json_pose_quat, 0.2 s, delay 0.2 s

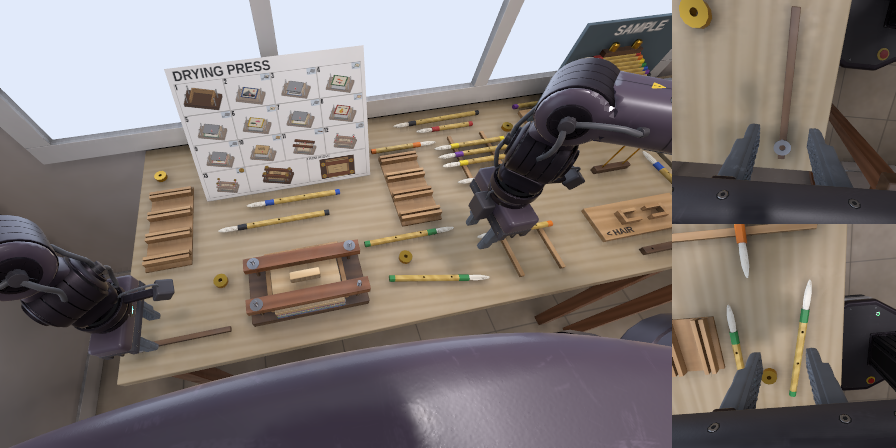R 358 -332 933, 0 0 -100, -100 -1 0, 40. L 318 280 863, 0 -1 -100, -100 0 0, 44. Base. Head -12 59. Camera 121 -14 1456, 50 -10 -86, -20 -98 0
{"right": {"position": [0.358, -0.332, 0.933], "rotation": [0.000, -0.709, 0.705, 0.000], "gripper": 0.040}, "left": {"position": [0.318, 0.280, 0.863], "rotation": [0.002, 0.708, -0.706, 0.002], "gripper": 0.044}, "base": [0.000, 0.000, 0.000], "head": [-0.202, 1.030]}

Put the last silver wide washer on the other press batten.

{"right": {"position": [0.358, -0.331, 0.932]}, "left": {"position": [0.315, 0.331, 0.853], "rotation": [0.000, 0.708, -0.706, 0.000]}, "head": [-0.199, 1.027]}
